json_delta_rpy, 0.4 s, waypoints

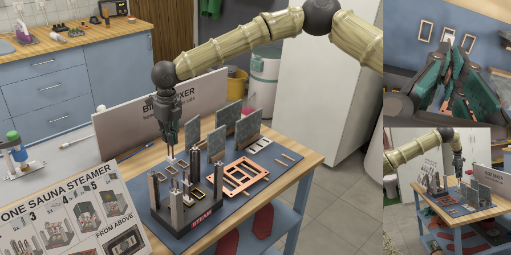R 865 22 159, -1 -1 -100, -13 -99 1, 5. Camera 221 668 788, 54 -64 -54, -77 -64 -2

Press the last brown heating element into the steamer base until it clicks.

{"arm": {"position": {"x": -25.1, "y": 9.4, "z": 118.4}, "rotation": {"roll": -0.1, "pitch": 0.0, "yaw": 0.0}, "grip": 0.00}}
